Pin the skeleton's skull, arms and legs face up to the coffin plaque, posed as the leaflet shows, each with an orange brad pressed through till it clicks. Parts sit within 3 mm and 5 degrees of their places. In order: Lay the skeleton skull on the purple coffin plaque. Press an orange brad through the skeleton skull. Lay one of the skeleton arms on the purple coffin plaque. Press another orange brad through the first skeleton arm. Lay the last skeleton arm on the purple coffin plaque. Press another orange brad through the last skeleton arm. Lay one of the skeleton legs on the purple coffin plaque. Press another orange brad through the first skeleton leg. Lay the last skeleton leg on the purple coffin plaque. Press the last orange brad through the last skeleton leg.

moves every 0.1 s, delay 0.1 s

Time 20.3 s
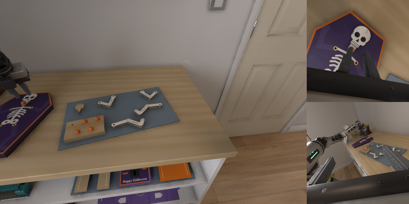C539 R572523300404507526527511596110e614571236 L375585368483594529586500552026e383550283

L553499508500497500500
L554500508500497500500
L553500508500497500500
L553500508500497500500
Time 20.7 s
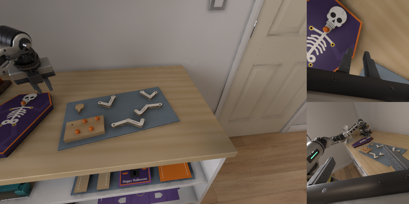C539 R572523300404507526527511596110e614571236 L399582371481594529583500556026e390554290

L553501508500498500500
L554500508500498500500e524498522
L553500508500497500500e523492522
L552500507501497500500e525491522
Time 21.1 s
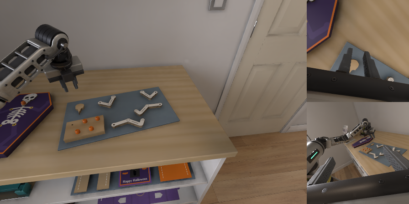C539 R572523300404507526527511596110e614571236 L419582374479594528581500559026e401556300

L553501507500498500500e528491521
L553500508500498500500e532490521
L553500508500497500500e535489520
L553500507501497500500e537489518
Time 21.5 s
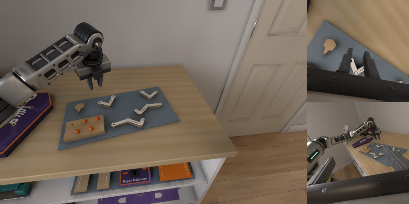C539 R572522300404507526527511596110e615570236 L442582377478593528579501562026e414551309

L553500507501497500500
L553500508
L553500508500498500500
L552500507501497500500
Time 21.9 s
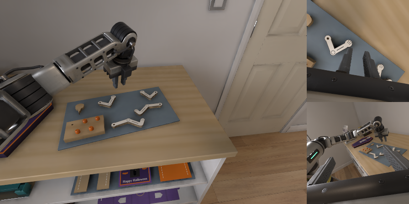C539 R572523300404507526527511596110e614570236 L468582380476593527575500566026e432548316

L547505506501497500500
L539510506
L525514504500499500500
L512514502
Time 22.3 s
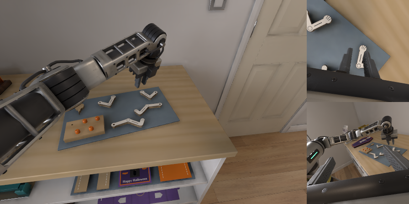C539 R572523300404507526527511596110e614570236 L489584383475593526573500569026e453544317

L504510501
L501505500
hold
hold
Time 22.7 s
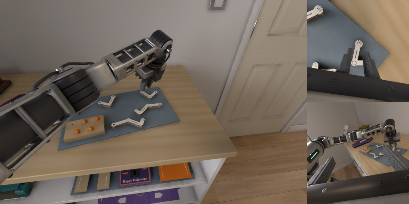C539 R572523300404507526527511596110e614570236 L492588383474593526572500569026e457545316

hold
L499508500
L499515500501500500500
L499517500
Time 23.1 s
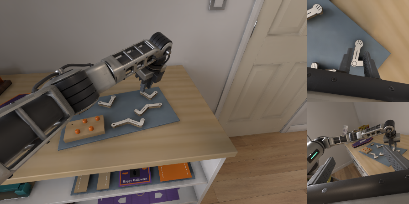C539 R572523300404507526527511596110e614570236 L492590383475593526572500569026e457546316

L500514500
L500508500
L500504500
hold
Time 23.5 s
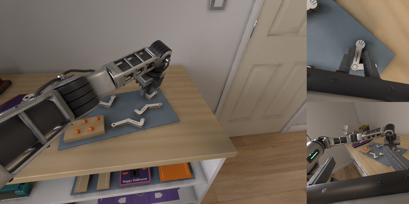C539 R572523300404507526527511596110e614570236 L492596383475593527572500569026e456549316

hold
L501500500500500500475
hold
hold
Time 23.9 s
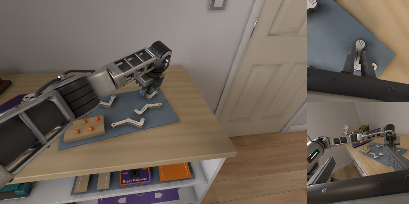C539 R572523300404507526527511596110e614570236 L492596383475593527572500569015e456549316

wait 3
L499491500
L498481499
L491471498
L480467497500501500500
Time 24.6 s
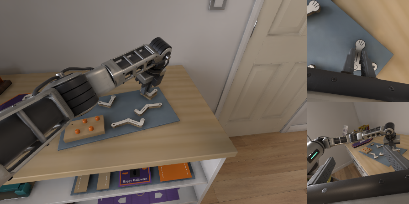C539 R572523300404507526527511596110e614570236 L491592383475593527572500569015e456547316

L465476494499503500500e459493503
L453489492499504500500e447499499
L447497491500504500500
L446500490500503500500
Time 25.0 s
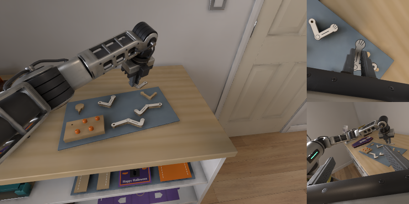C539 R572523300404507526527511596110e614570236 L478582381476593528575500566015e439545317

L446501490499503500500
L447500491499504500500
L447500491499504500500
L447500491500504500500
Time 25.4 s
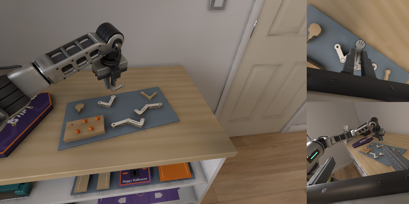C539 R572523300404507526527511596110e614570236 L454582377477593529579499562015e417547312

L446501491500504500500
L447500491500503500500
L447500491500503500500
L447500491500504500500
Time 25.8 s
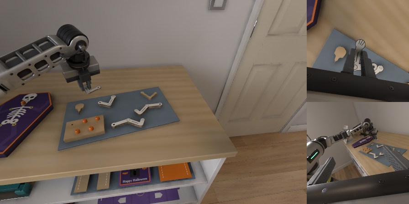C539 R572523300404507526527511596110e615570236 L431582374479593531582499557015e399546301

L446500491500504500500
L447500490500504500500
L447500490500503501500
L447500491500503501500
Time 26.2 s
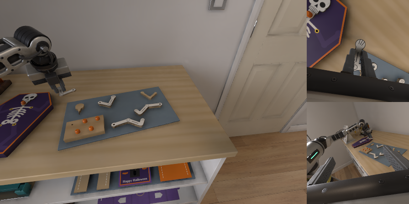C539 R572523300404507526527511596110e615570236 L408582370481593532585499552015e386543289

L447500491500504500500
L446500491500504500500
L446500491500504500500
L447500491500504500500
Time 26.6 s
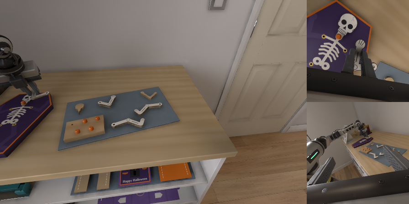C539 R572523300404507526527511596110e614570236 L387582367482593533588500548015e379539278

L447500490500503500500
L448501491500503500500
L455509492501504500500
L464517493500503501500
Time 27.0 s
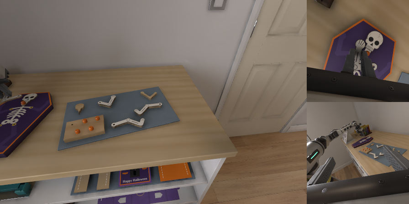C539 R572523300404507526527511596110e614570236 L361582363485593534590499543015e376536273

L478519496500502501500
L492517499
L498511500
hold
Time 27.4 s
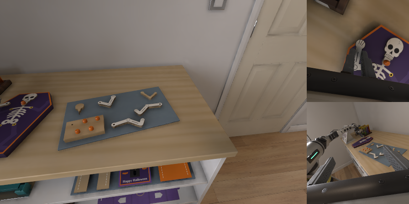C539 R572523300404507526527511596110e615570236 L351589361486593535592500539015e376537272

L500501500
hold
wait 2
L501504500
L501508500
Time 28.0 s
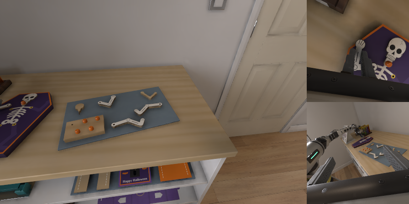C539 R572523300404507526527511596110e614570236 L351591361486593535592500539015e376537272

L501510500
L500508500
L500505500
L500503500
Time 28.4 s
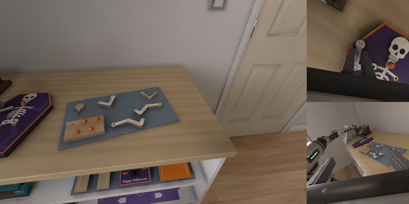C539 R572523300404507526527511596110e614570236 L351594361486593535592500539015e376538272

hold
hold
L500501500499500500510
hold
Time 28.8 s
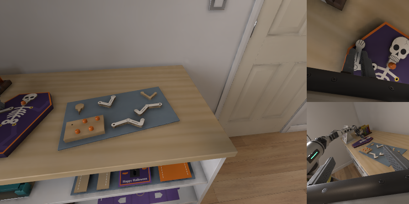C539 R572523300404507526527511596110e614570236 L351595361485593535592500539015e376538272

hold
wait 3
L500491500
L502481499500500500504
L512471498501501500500
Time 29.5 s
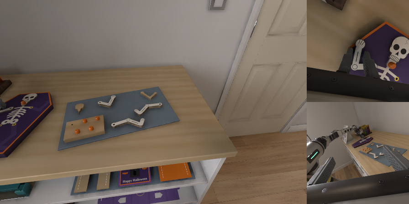C539 R572523300404507526527511596110e615570236 L351593361486593534592500539025e376538272

L524469496500503500500
L539478493499505499500
L550491490499506499500
L555498489499506500500
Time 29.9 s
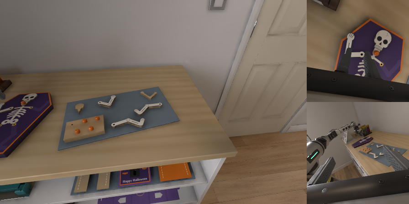C539 R572523300404507526527511596110e614570236 L361582359487593534594500535029e374534268

L556500489499506500500
L556500490499507499500
L556500490499507499500
L556500489499507499500
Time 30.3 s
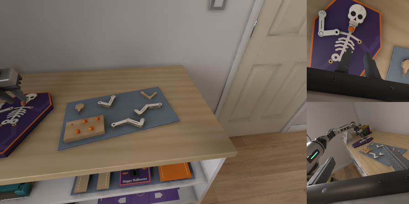C539 R572523300404507526527511596110e614570236 L385581354490593535596500526029e373532265

L556500489500507499500
L556500489499506499500
L555500490499506500500
L555500490499507500500
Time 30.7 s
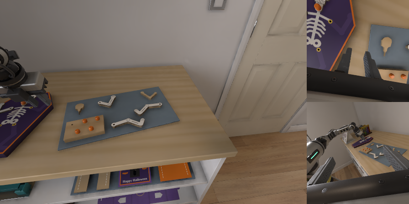C539 R572523300404507526527511596110e614570236 L409581349494594535599500517029e374534268

L555501489499507499500
L551503490499506499500e513514525
L544506492499506500500e513510524
L529511495500504500500e510508516
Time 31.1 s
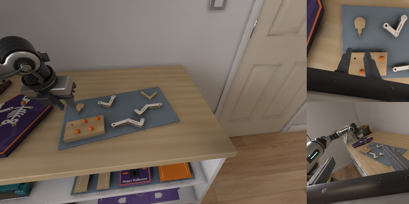C539 R572523300404507526527511596110e614571236 L432582344498594534600500507029e379541279

L515513497500502500500
L506510499
L502505500
hold
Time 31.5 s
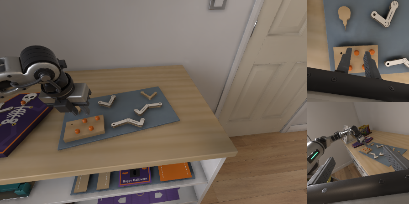C539 R572522300404507526527511596110e615570236 L441586342499594534600500503029e382544283

hold
L499500500
hold
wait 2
L500508500
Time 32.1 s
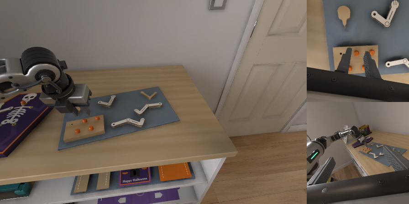C539 R572522300404507526527511596110e615570236 L441586342499594534600500503029e382544283

L499515500
L499517500
L499514499
L500509500
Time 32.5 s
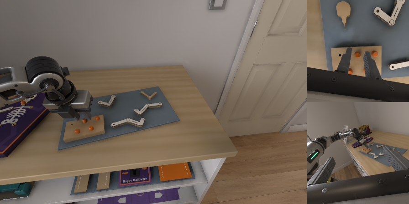C539 R572522300404507526527511596110e615570236 L440592342499594534600500503029e382545282

L500504500
hold
hold
L500500500500500500472
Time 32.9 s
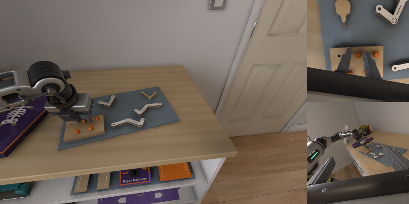C539 R572522300404507526527511596110e615570236 L440594342499594534600500503029e382545282

hold
hold
hold
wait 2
L500493500
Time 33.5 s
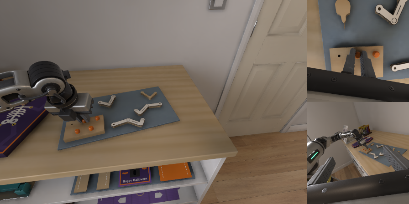C539 R572522300404507526527511596110e615570236 L440594342499594534600500503014e382545282

L500485500
L496478501
L489476502500499500500
L474480506500495500500
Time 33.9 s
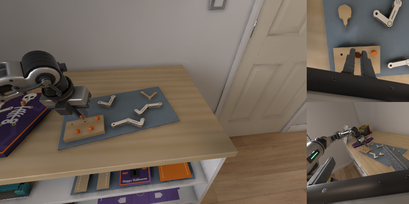C539 R572522300404507526527511596110e615570236 L439587342499594534600500504014e382544282

L460486509500491500500
L452493511500489500500
L449498511500489500500
L448500512500489500500
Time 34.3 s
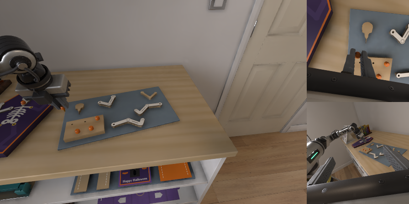C539 R572522300404507526527511596110e615570236 L424582346495594533599500515014e378539276

L448500512500489500500
L448500511500489500500
L448500511501489500500
L448500511501489501500
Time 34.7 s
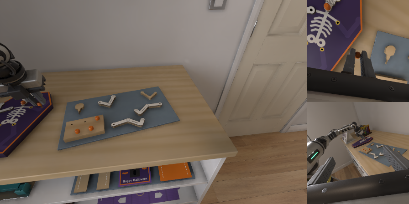C539 R572522300404507526527511596110e615570236 L399582352490594532594499533014e375535270

L448500511500489501500
L448500512500489500500
L449501511500489500500
L455504510500490501500
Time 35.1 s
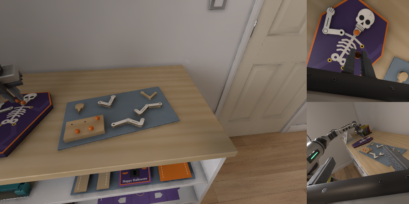C539 R572522300404507526527511596110e615570236 L376582357485594530588499548014e375535269

L463508508500491501500
L476512506501494501500
L488513503501497501500
L496509501
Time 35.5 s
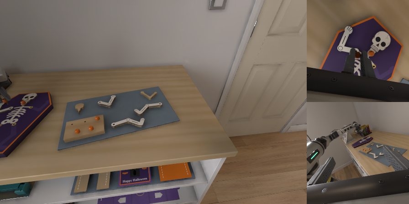C539 R572522300404507526527511596110e615570236 L363586360481594528582500557014e376537273

L500504501
hold
hold
hold
L500503499499500500500
